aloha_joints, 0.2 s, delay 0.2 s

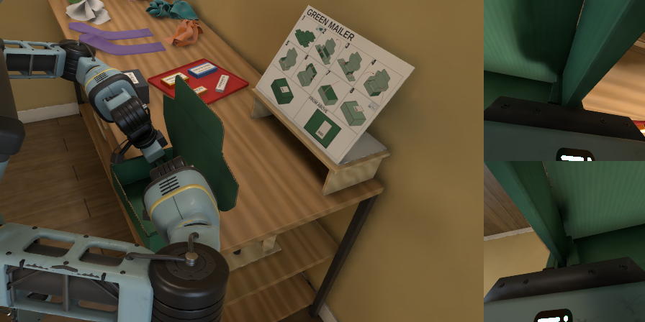R joints 119 42 -109 118 58 -69 83, 508 -171 35, 39 2 -92, -3 100 1, 9. L joints 98 27 -87 112 49 -90 87, 496 79 21, 38 3 -93, -5 100 1, 9. Torso joints 389. Base. Camera 226 -678 747, 44 62 -65, 86 -49 12
[1.719, 0.472, -1.513, 1.956, 0.860, -1.578, 1.510, 0.08, 2.082, 0.735, -1.895, 2.062, 1.019, -1.207, 1.447, 0.08, 0.389, 0.000, 0.000, 0.000]

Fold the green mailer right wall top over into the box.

[1.759, 0.479, -1.461, 2.049, 0.925, -1.670, 1.541, 0.25, 2.036, 0.724, -1.906, 2.027, 0.985, -1.186, 1.462, 0.07, 0.388, 0.000, 0.000, 0.000]
